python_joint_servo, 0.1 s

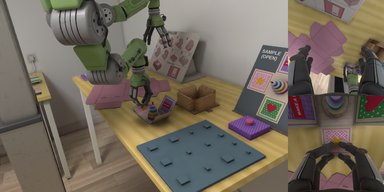R joints -46 1 20 75 141 117 7, 363 91 33, 0 0 -100, -100 1 0, 8, tips 19 -11 147, 18 14 147, -18 13 147, -18 -13 147. L joints 9 9 66 34 125 142 -136, 575 273 249, 0 0 -100, 31 -95 0, 126, tips 18 74 147, 18 -74 147, -18 -74 147, -18 74 147. Torso joints 819. Base. Camera -49 -779 476, 40 83 -39, 87 -48 -10
right.servo_j([-0.796, 0.011, 0.348, 1.305, 2.455, 2.043, 0.121])
right.gripper.move(0.008)
right.move_thumb(0.019, -0.011, 0.147)
right.move_index(0.018, 0.014, 0.147)
right.move_middle(-0.018, 0.013, 0.147)
right.move_ring(-0.018, -0.013, 0.147)
left.servo_j([0.149, 0.159, 1.157, 0.602, 2.178, 2.470, -2.369])
left.gripper.move(0.126)
left.move_thumb(0.018, 0.074, 0.147)
left.move_index(0.018, -0.074, 0.147)
left.move_middle(-0.018, -0.074, 0.147)
left.move_ring(-0.018, 0.074, 0.147)
torso.move(0.819)
base.move(0.000, 0.000, 0.000)

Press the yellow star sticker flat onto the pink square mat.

right.gripper.move(0.002)
right.move_thumb(0.019, -0.006, 0.145)
right.move_index(0.018, 0.008, 0.145)
right.move_middle(-0.018, 0.007, 0.145)
right.move_ring(-0.018, -0.008, 0.145)
